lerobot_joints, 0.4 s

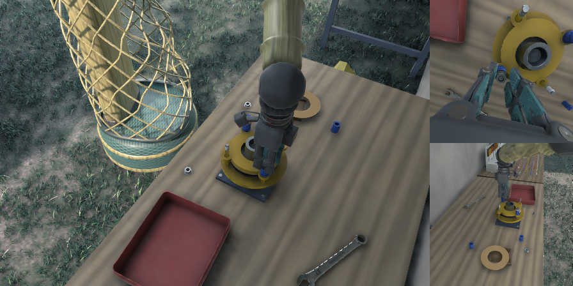R joints 96 10 -65 78 -102 66 116, 658 -777 152, 0 0 -100, 34 94 0, 25. Torso joints 768. Camera 626 -1288 815, -12 63 -77, 98 18 0
{"j1.pos": 95.8, "j2.pos": 9.7, "j3.pos": -65.0, "j4.pos": 78.1, "j5.pos": -101.8, "j6.pos": 66.3, "j7.pos": 115.7, "grip.pos": 22, "t1.pos": 768.1}

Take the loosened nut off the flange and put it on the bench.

{"j1.pos": 94.4, "j2.pos": 9.2, "j3.pos": -66.8, "j4.pos": 78.0, "j5.pos": -100.0, "j6.pos": 68.0, "j7.pos": 146.2, "grip.pos": 0, "t1.pos": 768.2}
